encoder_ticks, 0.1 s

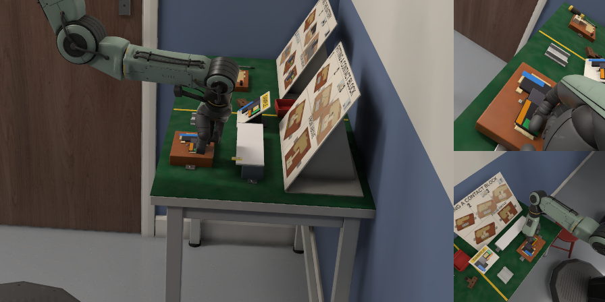R joints 26 19 68 27 -97 -94, 517 -127 36, -17 -11 -98, 30 94 -15, 10, tips 22 36 128, 23 77 131, 8 53 89, -13 48 80. Torso joints 787. Base. Camera 30 -1814 861, 29 86 -42, 96 -29 5
2346,2267,2824,2358,940,974,10,22,36,128,23,77,131,8,53,89,-13,48,80,787,0,0,2048

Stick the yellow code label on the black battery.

2347,2264,2832,2360,939,974,10,22,36,128,23,77,131,8,53,90,-13,48,80,787,0,0,2048
